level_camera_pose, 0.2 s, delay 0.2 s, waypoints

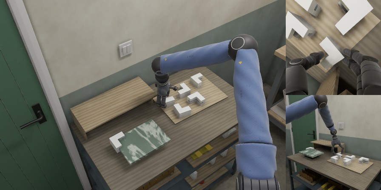R 87 1241 1202, 10 98 19, -39 21 -90, 56, tips 0 -40 176, 15 38 178, -15 38 178. Base. Camera 1305, -3 71 71, 100 4 0
R522810551510598519461521410056t500500500i500500500m500500500 B500500500

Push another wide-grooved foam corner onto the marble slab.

R522810551510598518461520410039t500511500i500488500m500488500
